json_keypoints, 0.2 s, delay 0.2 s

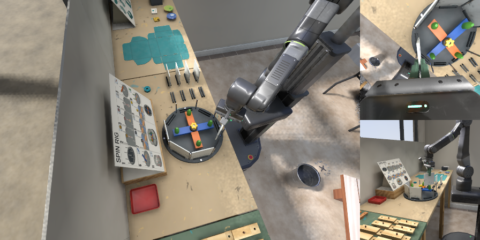R 374 129 233, 0 0 -100, 70 -72 0, 4. Base. Camera 692 405 917, -17 -45 -88, -95 31 2
{"arm": {"points": [373.9, 129.9, 353.5, 365.1, 138.0, 233.5, 382.0, 120.6, 233.5]}, "base": [0.0, 0.0, 0.000]}

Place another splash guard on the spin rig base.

{"arm": {"points": [379.4, 161.6, 339.5, 372.9, 169.2, 219.4, 386.0, 153.9, 219.5]}}
